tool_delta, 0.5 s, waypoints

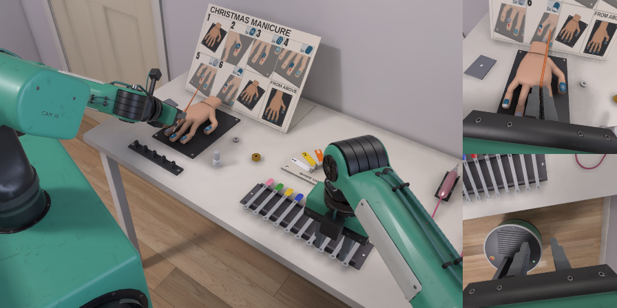R 180 609 432, 0 100 1, 81 0 -59, 36. L -148 700 957, 48 60 64, 80 0 -60, 4. Base. Camera 793, 0 67 75, 100 0 0

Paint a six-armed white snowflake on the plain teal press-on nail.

R500500500 L496500510500500500499 B500500500
